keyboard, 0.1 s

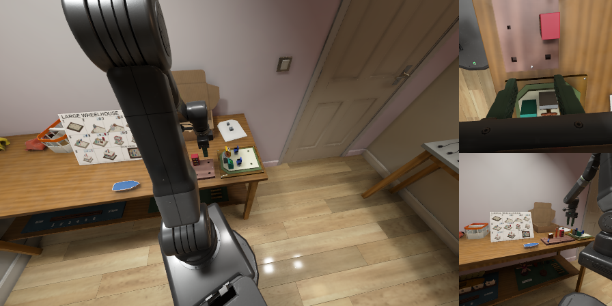R -119 564 502, 0 100 0, -17 0 99, 47. Base. Camera 716, 0 76 65, 100 0 0

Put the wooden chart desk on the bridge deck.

> a27 r6 s1
